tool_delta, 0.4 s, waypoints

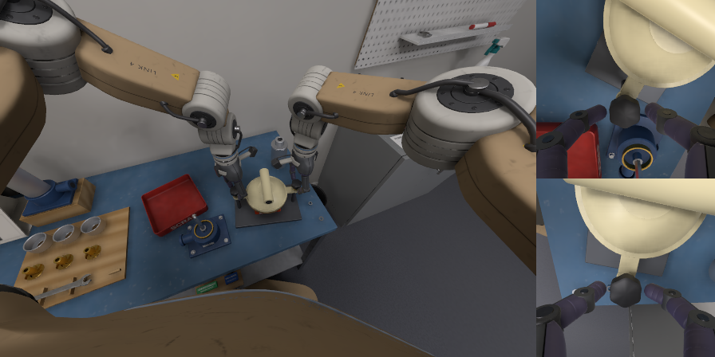R 92 480 337, 0 100 0, -28 0 96, 39, tips 0 -29 146, 0 28 146. L -103 478 310, 0 100 0, 62 0 -78, 40, tips 0 28 146, 0 -28 146. Base. Head 7 53. Camera 603, 0 80 60, 100 0 0

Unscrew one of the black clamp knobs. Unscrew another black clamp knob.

R500500500500500499488t500506501i500496500 L500500500500500499480t500486498i500514496
